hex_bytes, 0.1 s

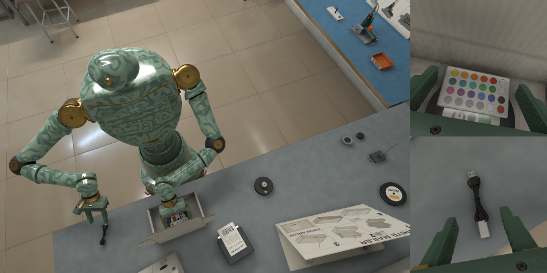R -537 1125 173, -1 81 -59, -100 -1 0, 55. L -178 1171 153, 25 70 -67, -94 1 -34, 101. Base. Camera 1206, -5 89 46, 100 6 0

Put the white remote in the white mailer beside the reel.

80080080080080080080280080080080080080015C800800800
